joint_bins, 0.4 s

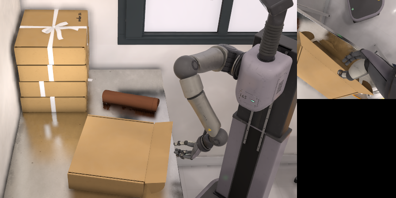R joints 111 6 38 117 -97 -80 -9, 381 -141 124, 38 -91 -18, -10 15 -98, 25, tips 13 21 104, 20 59 105, 5 59 105, -8 34 55. Torso joints 829. Camera 1465 543 1409, -61 -48 -63, -65 76 5

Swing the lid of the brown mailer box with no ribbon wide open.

128 139 113 121 116 139 117 87 128 127 128 128 129 128 128 128 128 128 128 129 128
